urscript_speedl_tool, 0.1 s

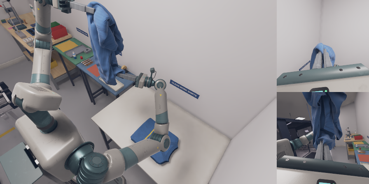R -116 615 707, -96 -9 27, 22 35 91, 3. L -216 268 773, 95 18 -24, -20 -22 -95, 7. Base. Camera 1276, 0 74 67, 100 0 0

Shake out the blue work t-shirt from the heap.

speedl(in_tool([0.081, -0.030, -0.042, -0.23, -0.08, 0.61]), a=5) # right
rq_move(255) # right
speedl(in_tool([-0.103, -0.085, -0.057, 0.18, -0.09, -0.42]), a=5) # left
rq_move(245) # left
set_base([0.000, 0.000, 0.00])
